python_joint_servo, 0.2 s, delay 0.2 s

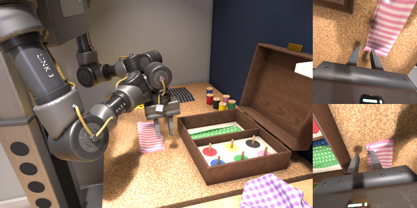R joints 14 12 -57 108 46 -111 94, 382 -106 54, 6 -3 -100, -99 -14 -5, 33. L joints -2 -5 -27 110 -8 -104 -48, 366 56 55, 7 -9 -99, -99 -14 -6, 33. Torso joints 835. Camera 346 -706 461, 2 90 -44, 100 -5 -6
right.servo_j([0.249, 0.210, -0.995, 1.878, 0.799, -1.938, 1.644])
right.gripper.move(0.033)
left.servo_j([-0.034, -0.083, -0.468, 1.917, -0.146, -1.821, -0.834])
left.gripper.move(0.033)
torso.move(0.835)

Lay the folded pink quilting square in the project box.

right.servo_j([0.219, 0.280, -1.079, 2.000, 0.780, -1.975, 1.761])
left.servo_j([-0.112, -0.059, -0.525, 2.012, -0.151, -1.851, -0.779])
